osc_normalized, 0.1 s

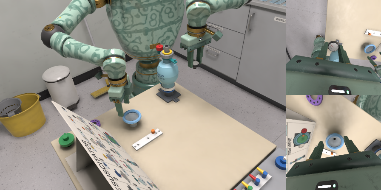R 515 -257 97, 1 1 -100, -86 51 0, 66. L 498 51 212, 1 -1 -100, 27 -96 1, 33. Base. Camera 1212 -322 712, -76 16 -63, 28 95 -10

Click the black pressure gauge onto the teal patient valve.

[-0.045, -0.161, 0.010, -0.004, 0.003, -0.184, -0.20, -0.068, -0.086, 0.096, 0.006, -0.001, -0.132, 0.49, 0.000, 0.000, 0.000]
